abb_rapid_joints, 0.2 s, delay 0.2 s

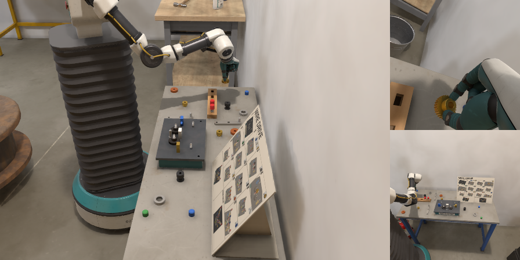R joints 30 17 76 44 -83 -51, 555 -279 909, 1 -1 -100, 66 75 0, 6, tips 15 31 124, 16 61 125, 7 44 64, -10 42 57, -22 41 51. Torso joints 443. Base. Camera -126 -1725 1696, 28 77 -57, 94 -34 0
MoveAbsJ [30.0,17.1,75.9,44.1,-82.8,-51.1], vmax, fine, tool0;
g_MoveTo 6.3;
Set_thumb [14.9,31.2,124.1];
Set_index [15.9,60.8,125.2];
Set_middle [6.7,44.3,64.4];
Set_ring [-9.8,41.9,56.7];
Set_little [-21.7,41.0,51.4];
Set_torso [443.2];
Set_base [0.0,0.0,0.0];

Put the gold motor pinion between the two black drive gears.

MoveAbsJ [33.6,19.0,76.8,53.6,-100.0,-68.3], vmax, fine, tool0;
g_MoveTo 0.0;
Set_thumb [16.0,44.0,120.3];
Set_index [17.1,49.3,121.2];
Set_middle [6.7,45.3,63.1];
Set_ring [-10.8,43.0,55.5];
Set_little [-21.7,42.1,51.2];
